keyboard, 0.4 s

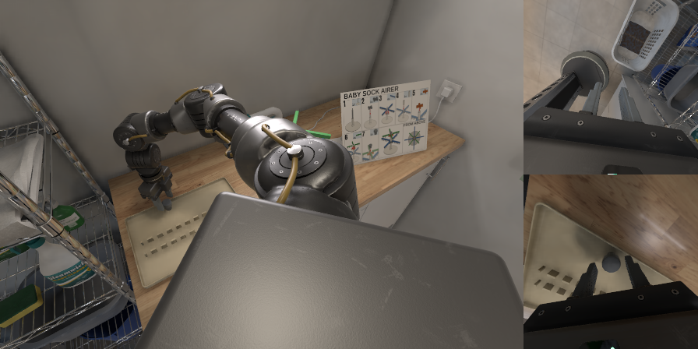R -337 665 518, 0 100 0, 23 0 97, 50. L -361 600 -174, 0 100 0, -70 0 72, 32. Head -74 46. Camera 1625, 0 72 70, 100 0 0

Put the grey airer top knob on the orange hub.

R> f7
